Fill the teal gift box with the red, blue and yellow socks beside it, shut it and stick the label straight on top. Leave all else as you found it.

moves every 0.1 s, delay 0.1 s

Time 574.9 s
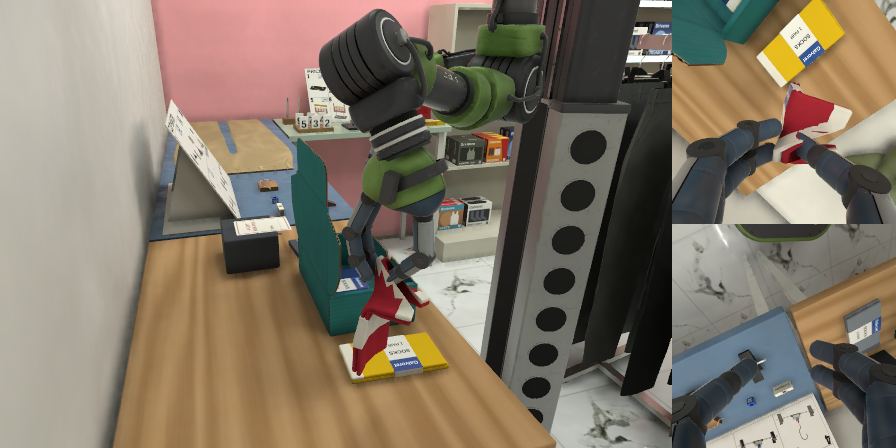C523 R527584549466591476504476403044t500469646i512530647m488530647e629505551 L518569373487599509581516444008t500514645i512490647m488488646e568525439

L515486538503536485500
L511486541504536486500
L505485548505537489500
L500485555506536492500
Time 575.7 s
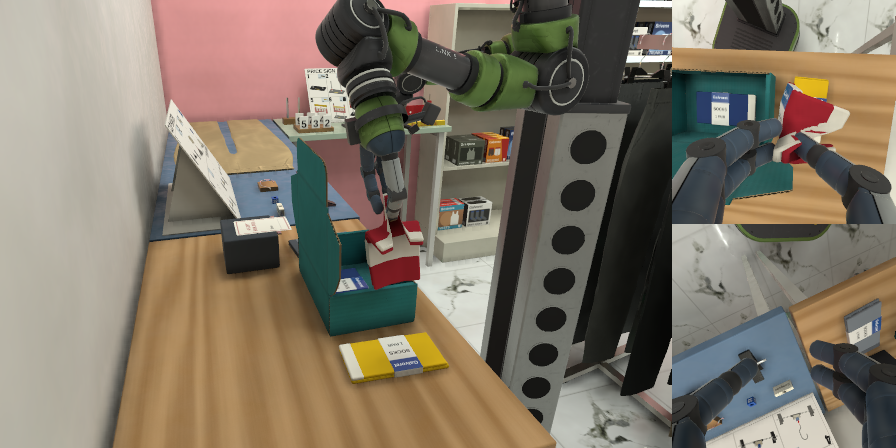C523 R527584549466591476504476403044t500469646i512530647m488530647e629505550 L521560406515598514522510403008t500514645i512490647m488488646e586523445

L484499581506506520500
L487503579506501523500
L491506575505497524500
L494508570505494523500
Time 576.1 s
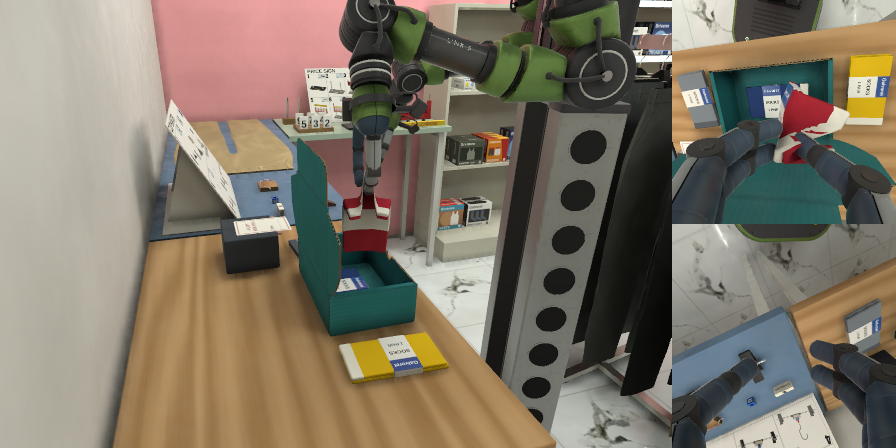C523 R527584549466591476504476403044t500469646i512530647m488530647e629505550 L515560431496598517510517402008t500514646i512490646m488488646e598519437

L497509563505492522500
L498509555505492519500
L499508543504494515500
L499506531503495511500
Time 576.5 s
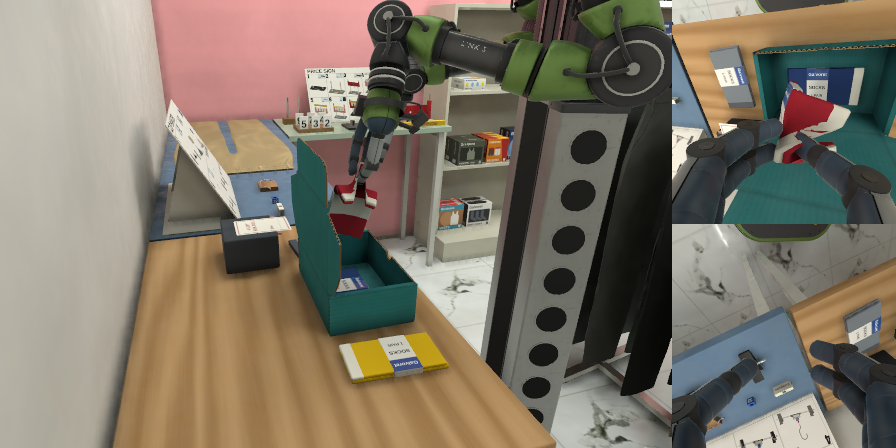C523 R527584549466591476504476403044t500469646i512530647m488530647e629505550 L514562451473594519512523403008t500514646i512490646m488488646e603516419

L499503518
L500501509
hold
hold
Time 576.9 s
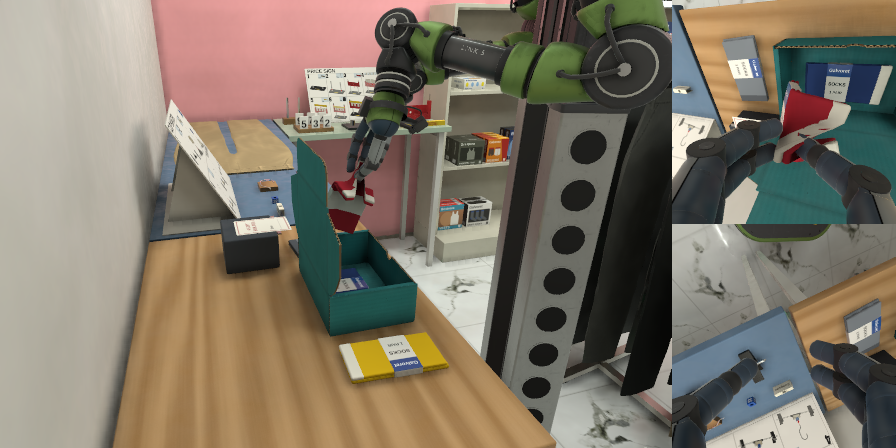C523 R527584549466591476504476403044t500469646i512530647m488530647e629505550 L513563457465592520513526404008t500514646i512490646m488488646e600515412

hold
hold
L497507500501500499500
L495515499501500497500t500489496i500511495m500506498
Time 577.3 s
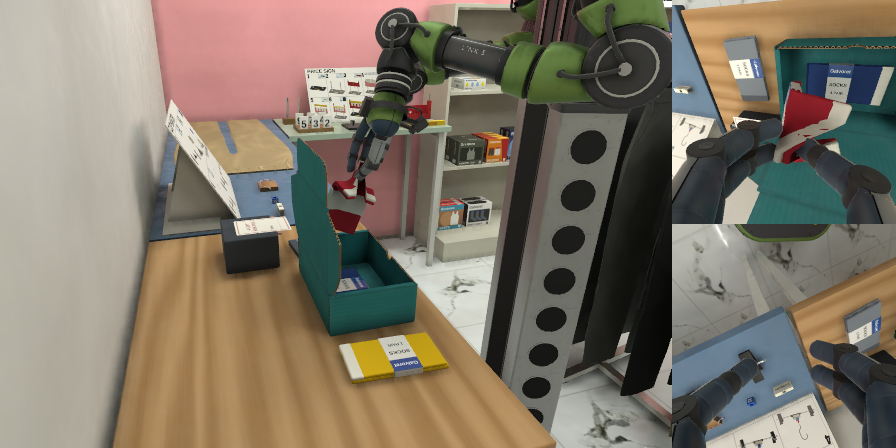C523 R527584549466591476504476403044t500469646i512530647m488530647e629505550 L514563457465592520513526404008t500514646i512490646m488488646e600515412

L491529498502500495500
L488540496502500493500
L488546491502500492500
L490545485502500492500
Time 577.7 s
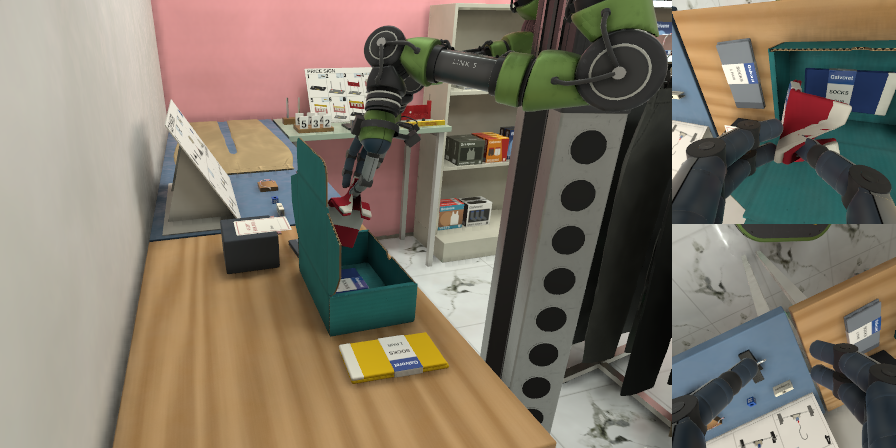C523 R527584549466591476504476403044t500469646i512530647m488530647e629505550 L511573456471593522515527405008t500514646i512490646m488488646e599517416

L496537478502499494500
L501530471501499495500
L505526468501500496500
L506525467501500496500
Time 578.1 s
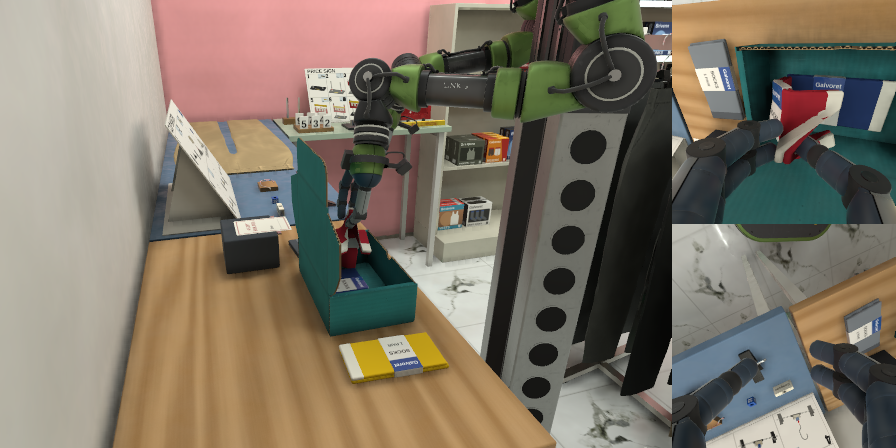C523 R527584549466591476504476403044t500469646i512530647m488530647e629505550 L509585449477594524517528405008t500514646i512490646m488488646e600518424

L506526468501500496500
L506528470501500496500
L504529473
L504530477500500497500
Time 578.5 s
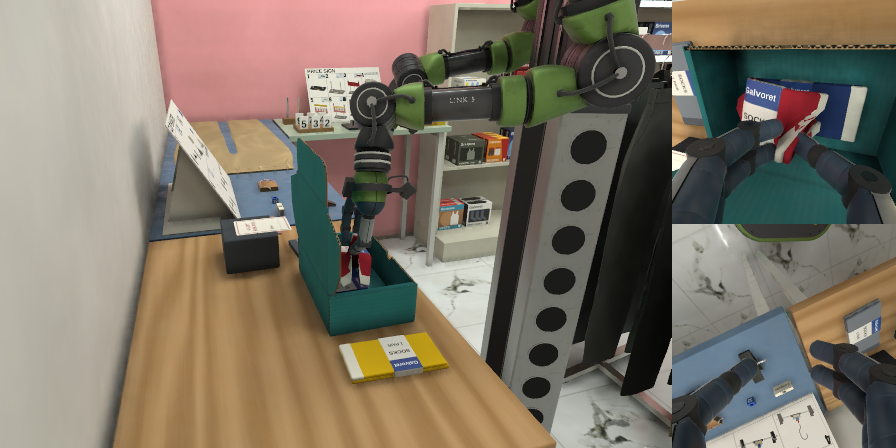C523 R527584549466591476504476403044t500469646i512530647m488530647e629505550 L511594439482595526518529406008t500514646i512490646m488488646e602518432

L502529482500500496500
L501527487501500496500
L500522492
L500516495500499498500
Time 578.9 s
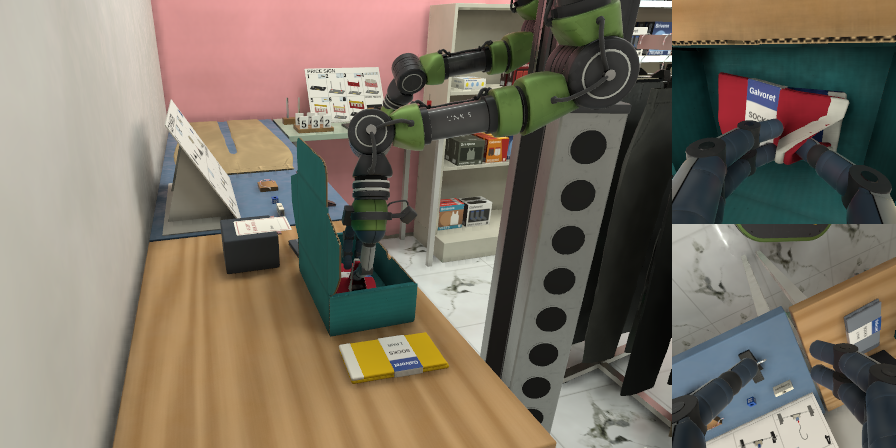C523 R527584549466591476504476403044t500469646i512530647m488530647e629505550 L512603434486595527519529406008t500514646i512490646m488488646e599519437

L500509498
hold
hold
hold
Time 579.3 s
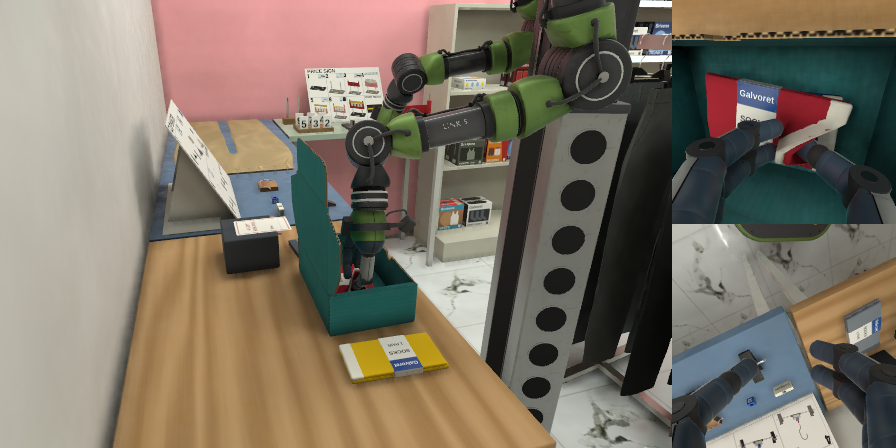C523 R527584549466591476504476403044t500469646i512530647m488530647e629505550 L512606433487596526520529406008t500514646i512490646m488488646e597520438

Lt500492497i500508497m500504499
L500499500t500497499i500503499m500501500
L501493500500500501500t500501500i500499500m500499500
L502485499t500502500i500498500m500498500
L504472498499500503500t500503500i500497500m500497500
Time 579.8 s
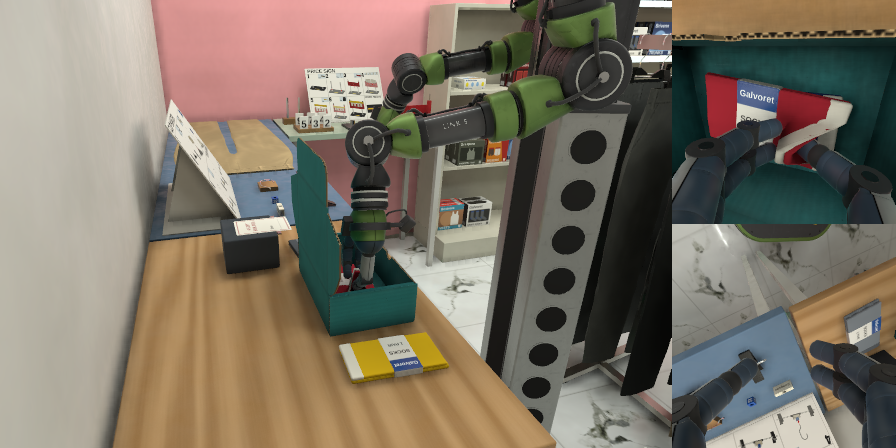C523 R527584549466591476504476403044t500469646i512530647m488530647e629505550 L512605433487596526520529406010t500515646i512489646m488488647e598520438

L505462496499499504500t500504500i500496500m500496500
L506458493499495503500t500511500i500487500m500488500
L505459489500490499500t500511499i500485500m500487500
L505469482502483491500
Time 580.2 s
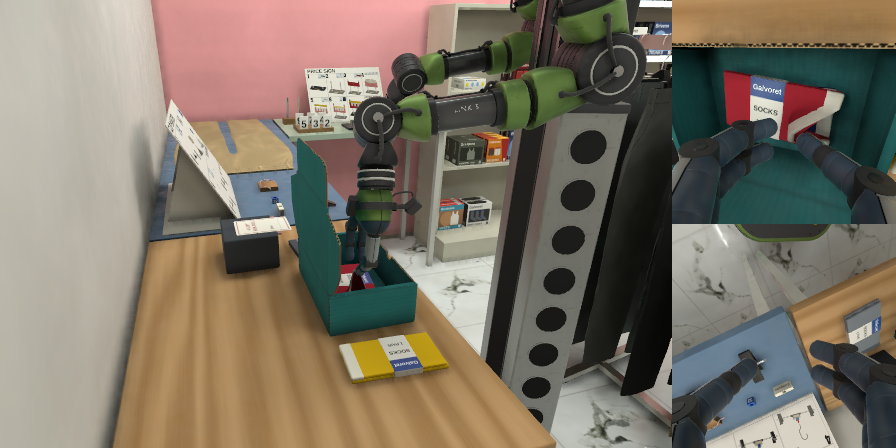C523 R527584549466591476504476403044t500469646i512530647m488530647e629505550 L513595432483595525520528406021t500521646i512484646m488482646e603517438

L504480474504476485500
L507492465505471482500t500501500
L512500458505467481500
L519506452503465483500
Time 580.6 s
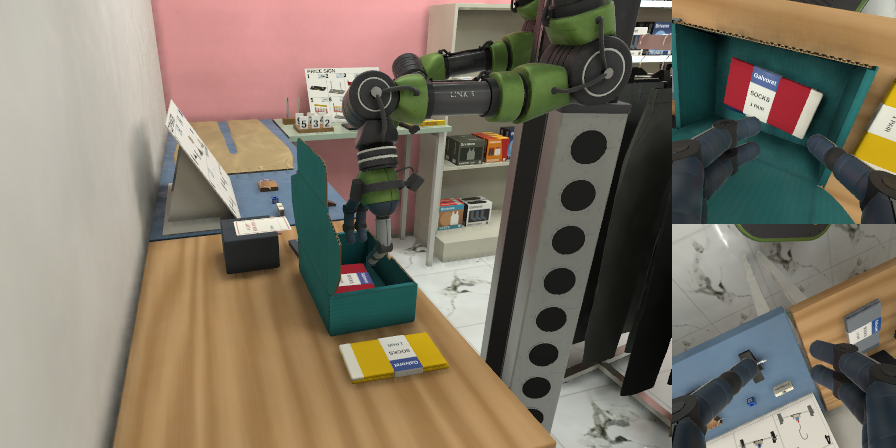C523 R527584549465591476504476403044t500469646i512530647m488530647e629505550 L515587425488596525544527414039t500529645i512472646m488472647e598519443

L525510449502463485500
L530513450501462489500
L534515453500461492500
L535515461500460495500
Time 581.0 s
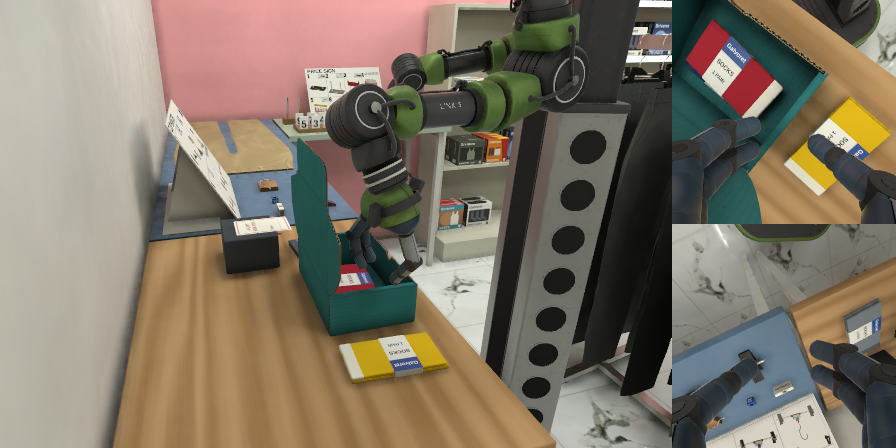C523 R527584549466591476504476403044t500469646i512530647m488530647e629505550 L522590409494597525577520440040t500529645i512472646m488472647e586522448

L536516469499460498500
L534515478500460500500
L532514487500460502500
L530511495501461504500
